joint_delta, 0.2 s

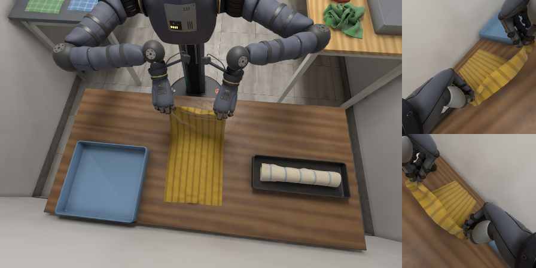R joints 90 30 -83 123 -125 90 -98, 475 -27 190, 3 2 -100, 98 17 4, 0, tips 15 40 123, 23 49 125, 4 48 125, -13 47 122, -28 49 109. L joints 86 57 -79 128 62 -74 55, 489 163 187, 3 -1 -100, -95 30 -4, 0, tips 14 -39 125, 18 -52 126, 3 -53 125, -12 -47 122, -27 -49 110. Torso joints 694. Base. Camera 815 125 877, -32 -4 -95, -4 100 -3

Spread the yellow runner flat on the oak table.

R462501471534481494520501t502518493i497487494m501495497l500500500 L471522465537483523507500t503476490i501515494m501506497l500500500 T498 B500500500
